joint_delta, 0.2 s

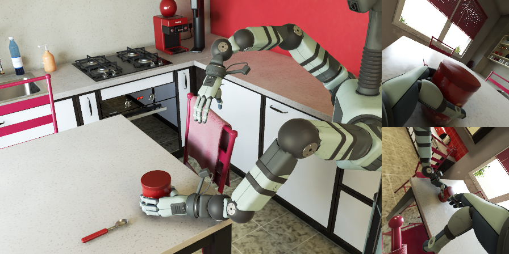R joints 135 -1 64 62 34 -48 -62, 520 118 1251, -1 1 -100, 34 94 1, 81, tips 13 -17 100, 18 95 101, 3 96 102, -11 96 99. L joints 126 36 -10 93 -49 33 30, 650 343 1102, 71 -69 -17, -70 -71 -1, 75, tips 12 9 103, 17 -79 105, 4 -78 106, -10 -80 103. Torso joints 789. Camera 355 1178 1758, 19 -87 -46, -98 -19 -4

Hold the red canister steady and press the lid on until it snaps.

R499498499497500498500500t500500500i500500500m500500500r500500500 L498499501501505505500485t501486502i500513501m500507500r500504500
